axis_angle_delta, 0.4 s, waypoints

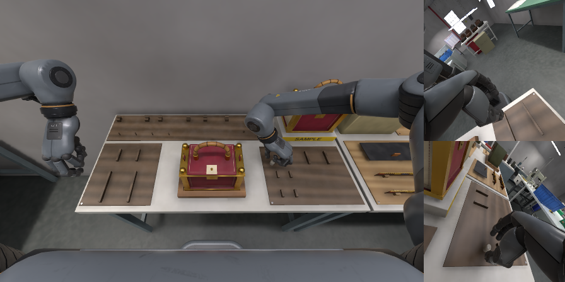R 457 -247 810, -1 0 -100, -42 -91 0, 36, tips 16 21 124, 26 73 124, 6 73 125, -13 40 66. L 351 371 978, 0 0 -100, 100 1 0, 32, tips 17 -23 123, 26 -71 125, 6 -71 125, -13 -41 66. Base. Head 0 55. Camera 122 1 1405, 57 0 -82, 0 -100 0

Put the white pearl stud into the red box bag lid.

right position: 0.0 0.0 0.0; gripper: 3.6; thumb: 0.0 0.0 0.0; index: 0.0 0.0 0.0; middle: 0.0 0.0 0.0; ring: 0.0 0.0 0.0
left position: 0.1 0.0 -0.7; rotation: 0.86 -0.47 -0.19 0.3; gripper: 3.1; thumb: 0.0 0.0 0.0; index: 0.0 0.0 0.0; middle: 0.0 0.0 0.0; ring: 0.0 0.0 0.0
base: 0.0 0.0 0.0
head: 0.1 0.0
